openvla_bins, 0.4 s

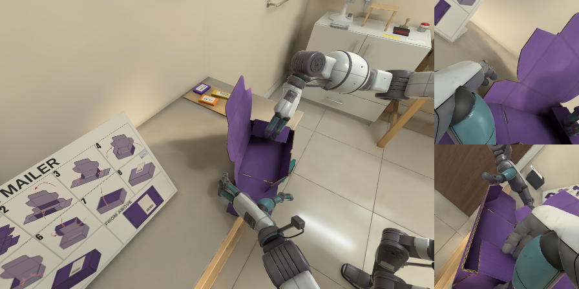R 220 -56 793, -20 64 75, -53 57 -63, 56, tips 21 17 153, 30 93 155, 6 93 153. L 126 126 668, 36 -44 83, 93 24 -27, 119, tips 21 45 130, 30 -160 131, 5 -160 132. Base. Camera 1416, 2 -68 -74

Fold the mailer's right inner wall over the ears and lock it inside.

128 128 128 128 128 128 111 128 128 128 128 128 128 128 128 128 140 103 151 129 125 124 255 128 128 128 128 128 128 128 128 128 128 128 128
